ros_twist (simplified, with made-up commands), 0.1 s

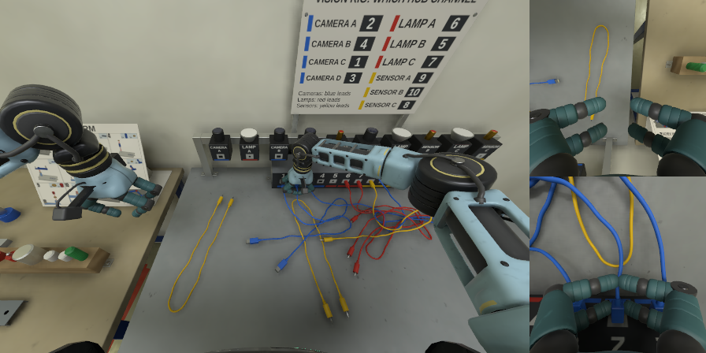R 560 -123 30, 4 -1 -100, -3 100 -1, 0, tips 19 -6 108, 19 7 107, -19 13 108, -19 -14 108. L 347 288 235, -1 0 -100, 0 100 0, 25, tips 19 21 109, 19 -21 109, -19 -21 109, -19 21 109. Base. Head 0 47. Camera 133 1 572, 68 0 -73, 0 -100 0

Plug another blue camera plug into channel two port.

right_twist: {linear: {x: -0.082, y: -0.065, z: 0.228}, angular: {x: 0.00, y: -0.07, z: -0.18}}
right_gripper: {position: 0.021}
right_thumb: {thumb_x: 0.000, thumb_y: -0.012, thumb_z: -0.010}
right_index: {index_x: 0.000, index_y: 0.027, index_z: 0.003}
right_middle: {middle_x: 0.000, middle_y: 0.025, middle_z: 0.005}
right_ring: {ring_x: 0.000, ring_y: -0.024, ring_z: 0.006}
left_twist: {linear: {x: -0.004, y: 0.001, z: 0.001}, angular: {x: 0.00, y: 0.00, z: 0.00}}
left_gripper: {position: 0.026}
left_thumb: {thumb_x: 0.000, thumb_y: 0.000, thumb_z: 0.000}
left_index: {index_x: 0.000, index_y: 0.000, index_z: 0.000}
left_middle: {middle_x: 0.000, middle_y: 0.000, middle_z: 0.000}
left_ring: {ring_x: 0.000, ring_y: 0.000, ring_z: 0.000}
cmd_vel: {linear: {x: 0.000, y: 0.000}, angular: {z: 0.00}}
head: {pan: 0.00, tilt: 0.00}
